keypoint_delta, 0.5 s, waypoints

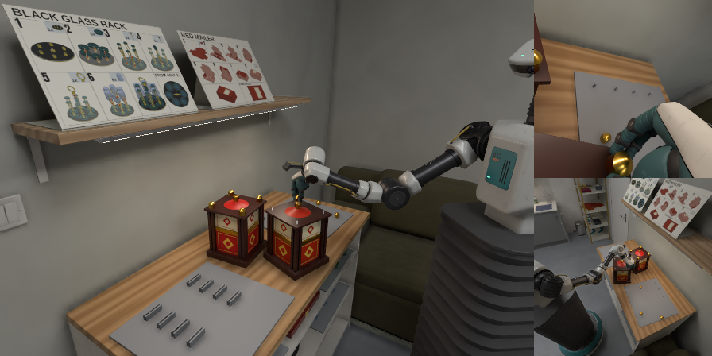R 131 487 1145, 0 100 -1, -27 1 96, 17, tips 14 30 124, 24 61 126, 6 63 125, -10 42 56, -22 42 51. Base. Camera 724, 0 33 94, 100 0 0

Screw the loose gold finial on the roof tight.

R500500500478500499524499506t500498500i500502500m500502500r500500500l501499500 B500500500
